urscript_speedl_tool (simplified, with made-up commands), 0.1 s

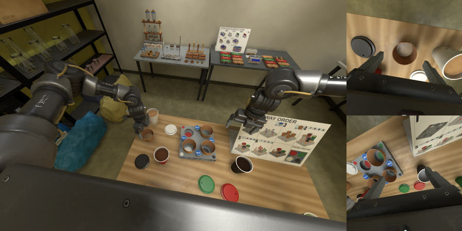R 340 516 307, 0 100 1, 93 0 -36, 106. L -188 662 385, 0 100 -1, 30 1 96, 106. Base. Camera 777, 0 80 61, 100 0 0

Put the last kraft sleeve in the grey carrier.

right: speedl(in_tool([-0.047, 0.138, -0.123, 0.00, 0.00, 0.00]), a=5)
right: rq_move(9)
left: speedl(in_tool([-0.019, 0.012, 0.073, 0.01, 0.02, 0.03]), a=5)
left: rq_move(10)
set_base([0.000, 0.000, 0.00])
